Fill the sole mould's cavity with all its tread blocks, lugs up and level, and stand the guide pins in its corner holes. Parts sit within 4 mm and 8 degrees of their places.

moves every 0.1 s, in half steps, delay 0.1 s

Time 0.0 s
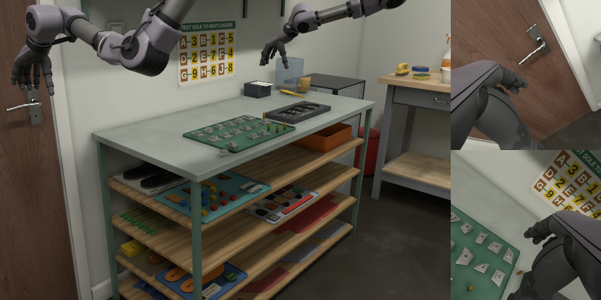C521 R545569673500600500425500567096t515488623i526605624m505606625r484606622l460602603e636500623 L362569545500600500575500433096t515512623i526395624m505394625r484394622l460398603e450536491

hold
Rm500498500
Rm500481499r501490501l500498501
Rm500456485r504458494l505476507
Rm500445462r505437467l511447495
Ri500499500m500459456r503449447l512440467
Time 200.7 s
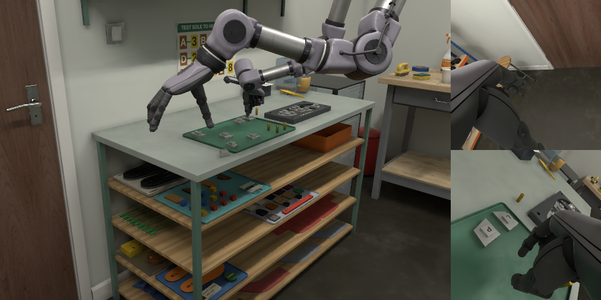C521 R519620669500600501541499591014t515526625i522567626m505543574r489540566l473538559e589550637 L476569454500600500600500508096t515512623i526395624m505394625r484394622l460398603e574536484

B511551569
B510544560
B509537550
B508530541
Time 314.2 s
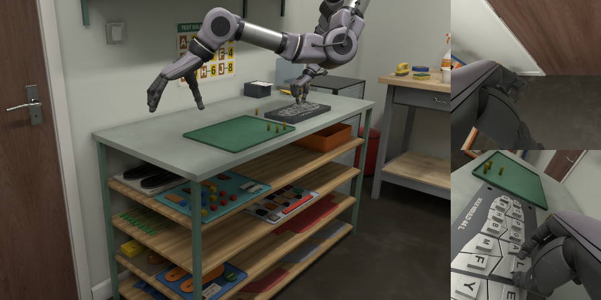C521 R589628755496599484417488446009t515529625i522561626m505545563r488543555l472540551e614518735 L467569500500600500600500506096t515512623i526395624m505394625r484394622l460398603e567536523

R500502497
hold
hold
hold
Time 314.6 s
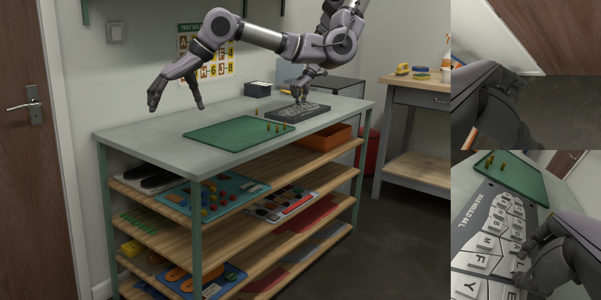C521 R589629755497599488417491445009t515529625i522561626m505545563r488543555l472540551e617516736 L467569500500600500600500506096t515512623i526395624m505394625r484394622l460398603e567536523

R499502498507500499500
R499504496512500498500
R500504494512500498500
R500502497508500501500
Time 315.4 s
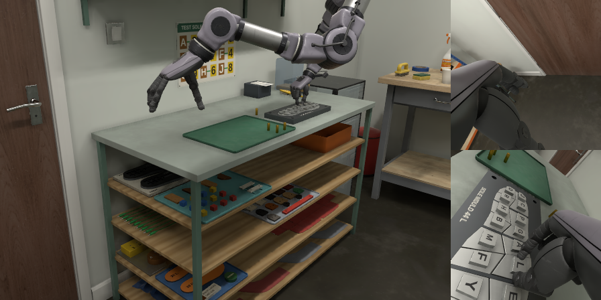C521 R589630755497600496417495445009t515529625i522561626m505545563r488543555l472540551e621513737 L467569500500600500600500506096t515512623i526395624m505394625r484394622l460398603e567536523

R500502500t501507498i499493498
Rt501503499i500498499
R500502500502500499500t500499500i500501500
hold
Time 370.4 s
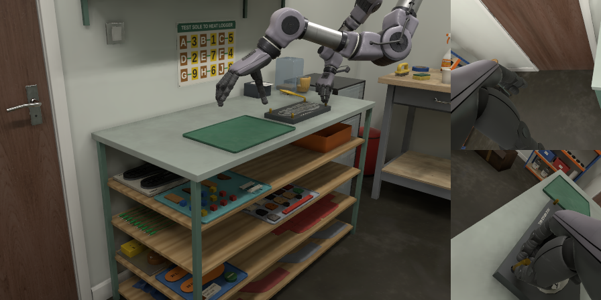C521 R623627759500600497447497415004t515538625i521558625m505554625r488541559l473539553e661509756 L508569516500600500600500506096t515512623i526395624m505394625r484394622l460398603e608536539

R500500500
hold
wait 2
R500502497
R500504497
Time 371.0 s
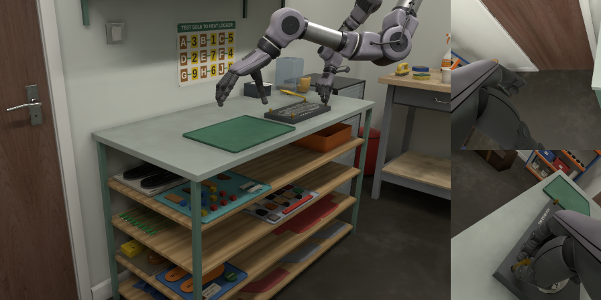C521 R623627759500600497447497415004t515538625i521558625m505554625r488541559l473539553e661509756 L508569516500600500600500506096t515512623i526395624m505394625r484394622l460398603e608536539

R499506498
R498506501
R500506500
R503506500
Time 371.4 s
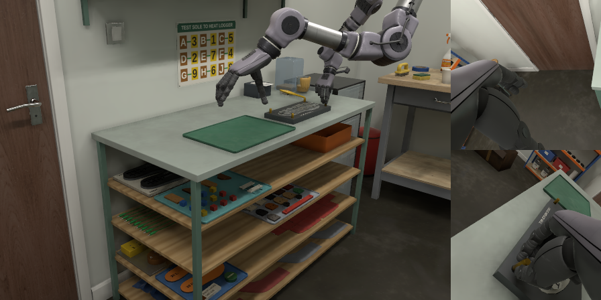C521 R623628758500600497447497415004t515538625i521558625m505554625r488541559l473539553e661510755 L508569516500600500600500506096t515512623i526395624m505394625r484394622l460398603e608536539

R502508499
hold
Rt500507498m500499500
hold
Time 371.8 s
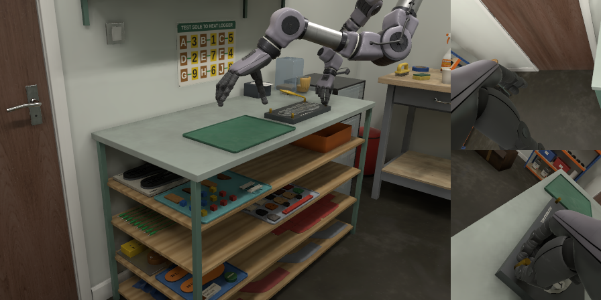C521 R623629758500600497447497415004t515538625i521558625m505554625r488541559l473539553e661512754 L508569516500600500600500506096t515512623i526395624m505394625r484394622l460398603e608536539

hold
R500502500
R500504500
R500504500
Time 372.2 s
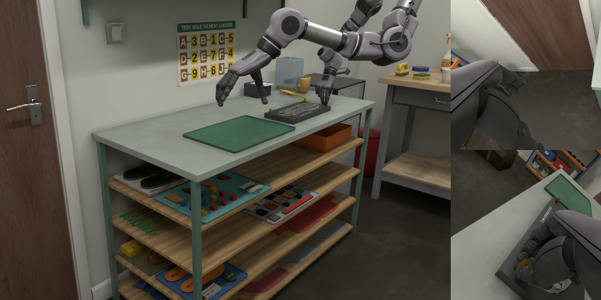C521 R623629758500600497447497415004t515538625i521558625m505555626r488541559l473539553e661512754 L508569516500600500600500506096t515512623i526395624m505394625r484394622l460398603e608536539

R500504500
hold
hold
hold
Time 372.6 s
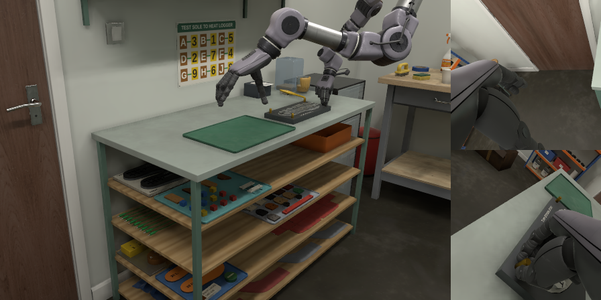C521 R623630758500600497447497415004t514538625i521558625m505555626r488541559l473539553e661513754 L508569516500600500600500506096t515512623i526395624m505394625r484394622l460398603e608536539

Rt500503499i500498499
Rt500499500i500499500m500499500
Ri500501500m500501500
hold
Rt500499500i500501500m500502500
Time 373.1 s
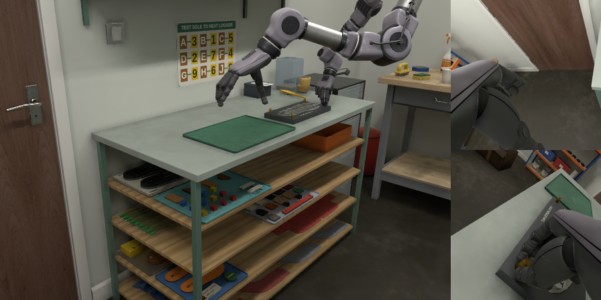C521 R623630758500600497447497415006t514536625i521559625m505555626r488541559l473539553e661513754 L508569516500600500600500506096t515512623i526395624m505394625r484394622l460398603e608536539

Ri500502500m500502500
Rt500495500i500505500m500506500
Rt500495500i501506500m500507500r500499503l500499503
Ri500504500r500499505l500499504
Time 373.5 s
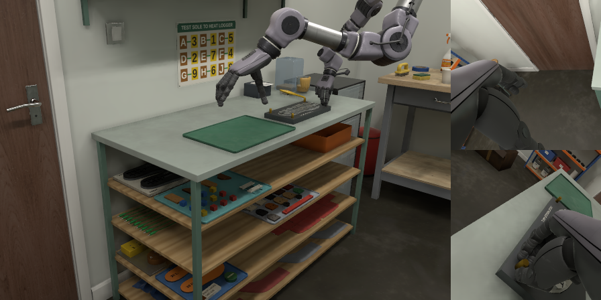C521 R623630758500600497447497415011t514534625i522561625m505558626r488541559l473539553e661513754 L508569516500600500600500506096t515512623i526395624m505394625r484394622l460398603e608536539

Rt501498500i500501500m500502499r500499505l500499505
Ri500498500r500500504
Rl500500502
hold
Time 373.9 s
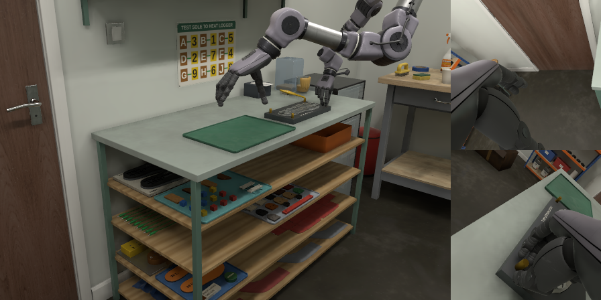C521 R623630758500600497447497415018t515530625i522564625m505563625r489540565l473537559e661513754 L508569516500600500600500506096t515512623i526395624m505394625r484394622l460398603e608536539

R500498500
R500490500t500497500i500503500m500503500
R500476500t500496500i500504500m500504500
R500460503t500498500i500502500m500502500
R500448503t500496500i500504500m500504500
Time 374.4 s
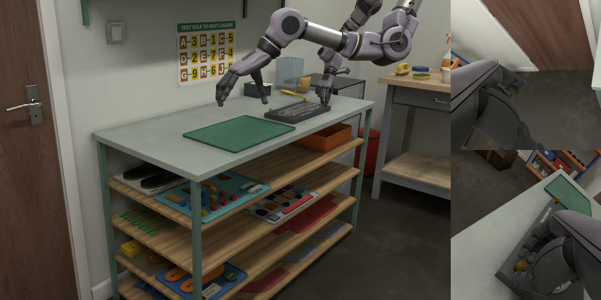C521 R623628758500600497447497415023t515528625i522566625m505566625r489540566l473538559e661510756 L508569516500600500600500506096t515512623i526395624m505394625r484394622l460398603e608536539

R498440501t500493500i501507500m500507500
R500438500501500502500t500490500i501510500m500510500
R500448500503500500500t500489500i501511500m500511500
R500464497503500500500t500489500i501511500m500511500
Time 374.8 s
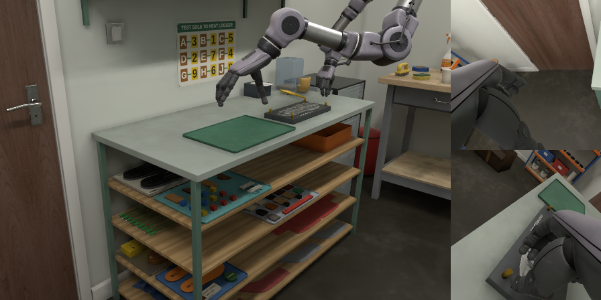C521 R623616759500600498447498415037t515521625i523573625m505573625r489540566l473538559e658494764 L508569516500600500600500506096t515512623i526395624m505394625r484394622l460398603e608536539

R499480496503500500500t500488500i501511500m500511500
Rt500488500i501511500m500511500
Rt500488499i501511500m500511500
R501500502t500489499i501510500m500511500
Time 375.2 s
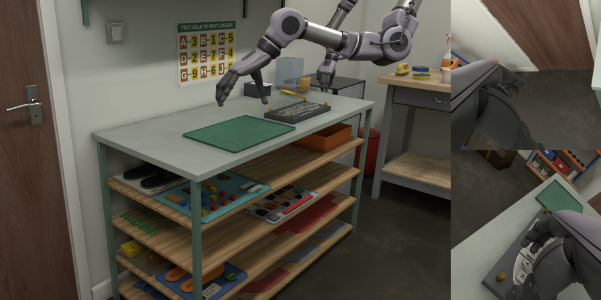C521 R623611758500600500447500415065t515507625i524587626m505587625r489540566l473538559e653486768 L508569516500600500600500506096t515512623i526395624m505394625r484394622l460398603e608536539

Rt500489499i501508500m500511500
Rt500489499i501509499m500511500
R500500500t500491499i501508499m500509500
Ri501506499
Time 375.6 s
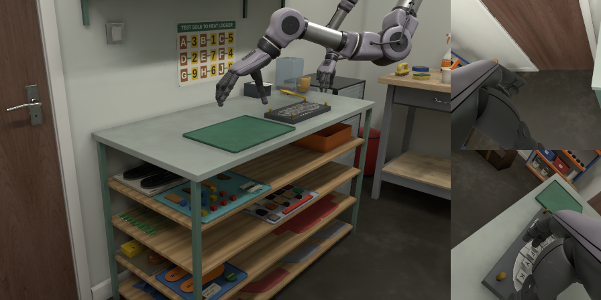C521 R623611758500600500447500415093t515493624i525599625m505601625r489540566l473538559e653486768 L508569516500600500600500506096t515512623i526395624m505394625r484394622l460398603e608536539

hold
hold
hold
hold
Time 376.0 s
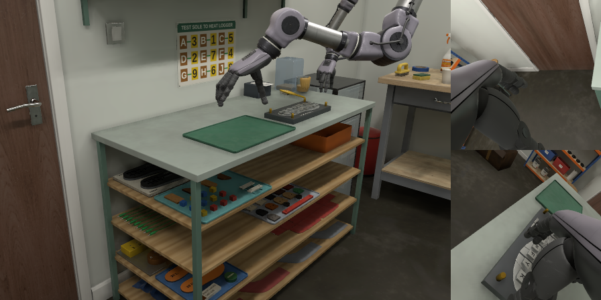C521 R623611758500600500447500415096t515488623i526606624m505606625r489540566l473538559e653486768 L508569516500600500600500506096t515512623i526395624m505394625r484394622l460398603e608536539

hold
hold
hold
hold
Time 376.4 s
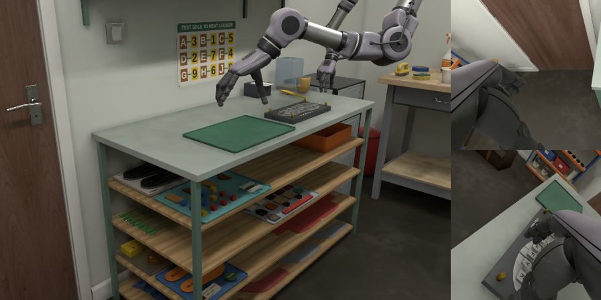C521 R623611758500600500447500415096t515488623i526606624m505606625r489540566l473538559e653486768 L508569516500600500600500506096t515512623i526395624m505394625r484394622l460398603e608536539

done
